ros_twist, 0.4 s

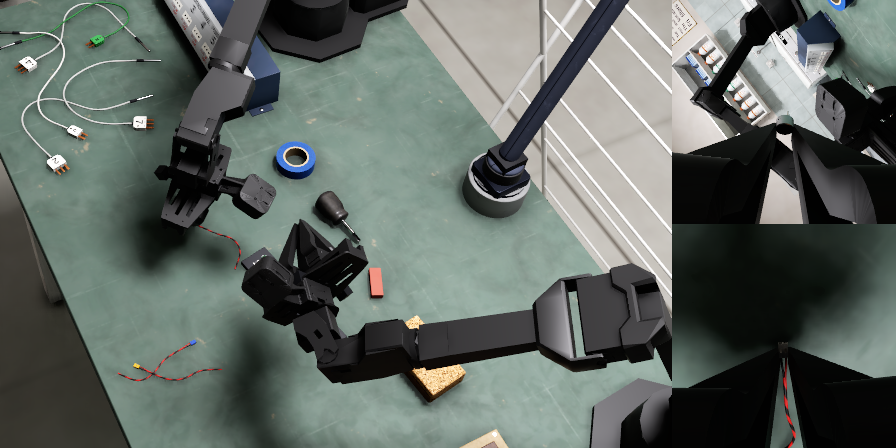R 452 -160 26, 1 -5 -100, -79 -62 2, 5. L 388 16 189, -33 -94 -10, 65 -15 -75, 9. Camera 817 582 1227, -37 -43 -82, -84 53 10

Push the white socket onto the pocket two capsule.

right_twist: {linear: {x: -0.070, y: 0.015, z: 0.081}, angular: {x: -0.06, y: -0.09, z: 0.65}}
right_gripper: {position: 0.000}
left_twist: {linear: {x: 0.000, y: 0.000, z: 0.000}, angular: {x: 0.00, y: 0.00, z: 0.00}}
left_gripper: {position: 0.004}
